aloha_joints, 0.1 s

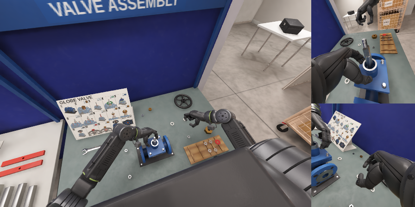R joints -25 30 19 111 74 -61 -28, 361 -301 201, -1 40 -92, 93 34 14, 11, tips 15 23 91, 14 56 92, 5 37 62, -8 34 55, -18 33 50. L joints 13 14 -47 99 49 -67 -6, 333 -75 167, -40 -20 -90, -51 86 3, 47, tips 13 -10 104, 20 -69 105, 5 -69 106, -8 -34 55, -18 -33 50. Torso joints 941. Base. Head -18 53. Camera 121 -26 803, 57 -19 -80, -31 -95 0
[0.233, 0.238, -0.817, 1.723, 0.860, -1.162, -0.108, 0.58, 0.013, -0.010, 0.104, 0.020, -0.069, 0.105, 0.005, -0.069, 0.106, -0.008, -0.034, 0.055, -0.018, -0.033, 0.050, -0.433, 0.528, 0.330, 1.945, 1.299, -1.072, -0.483, 0.13, 0.015, 0.023, 0.091, 0.014, 0.056, 0.092, 0.005, 0.037, 0.062, -0.008, 0.034, 0.055, -0.018, 0.033, 0.050, 0.941, 0.000, 0.000, 0.000, -0.317, 0.924]

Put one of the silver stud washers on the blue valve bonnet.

[0.275, 0.323, -0.754, 1.751, 0.961, -1.191, -0.135, 0.57, 0.013, -0.009, 0.104, 0.020, -0.069, 0.105, 0.005, -0.068, 0.105, -0.008, -0.034, 0.056, -0.017, -0.032, 0.050, -0.435, 0.527, 0.330, 1.947, 1.298, -1.071, -0.482, 0.13, 0.015, 0.023, 0.091, 0.014, 0.055, 0.092, 0.005, 0.037, 0.062, -0.008, 0.034, 0.055, -0.017, 0.033, 0.050, 0.941, 0.000, 0.000, 0.000, -0.317, 0.924]
